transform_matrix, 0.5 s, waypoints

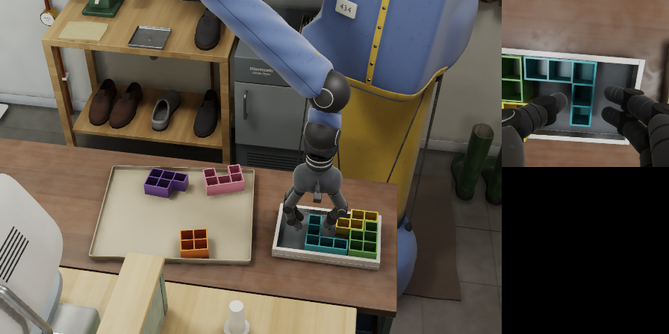R 676 149 82, 5 2 -100, 41 -91 0, 45, tips 0 -35 177, 15 33 178, -15 33 178. Base. Camera 1671 593 1266, -62 -39 -68, -53 84 1
matrix: 0.912 0.408 0.050 0.676 0.407 -0.913 0.022 0.149 0.055 0.000 -0.999 0.082; gripper: 0.045; thumb: 0.000 -0.035 0.177; index: 0.015 0.033 0.178; middle: -0.015 0.033 0.178
base: 0.000 0.000 0.000

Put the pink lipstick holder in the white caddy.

matrix: 0.661 0.508 0.553 0.662 0.461 -0.856 0.235 0.018 0.592 0.100 -0.800 0.115; gripper: 0.072; thumb: 0.000 -0.048 0.177; index: 0.015 0.046 0.178; middle: -0.015 0.046 0.178
base: 0.000 0.000 0.001
